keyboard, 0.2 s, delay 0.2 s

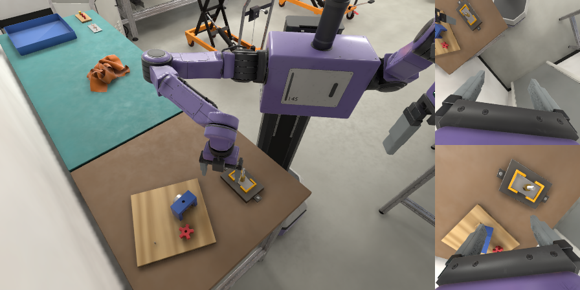R 14 652 414, 1 100 0, 97 -1 -23, 94. L 355 327 262, 0 100 0, 100 0 -10, 94. Base. Camera 787, 0 78 63, 100 -1 0

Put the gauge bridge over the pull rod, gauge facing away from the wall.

R> a36 f8 s19 q19
